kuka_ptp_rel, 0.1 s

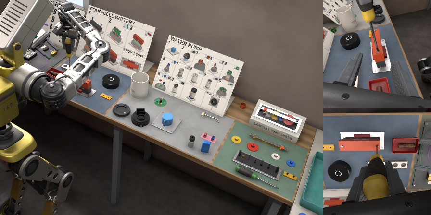R joints 99 2 -80 75 -83 102 -122, 436 55 240, 0 0 -100, -30 95 0, 29. L joints 28 51 -21 104 -65 74 -85, 424 160 166, 5 -91 -42, -92 12 -37, 50. Torso joints 383. Base. Camera -790 -1109 1381, 67 33 -67, 53 -84 11

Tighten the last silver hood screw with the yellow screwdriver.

R: PTP_REL {A1 0.26, A2 0.15, A3 -0.35, A4 0.20, A5 0.36, A6 -0.30, A7 12.89}
R: GRIP(0.3)
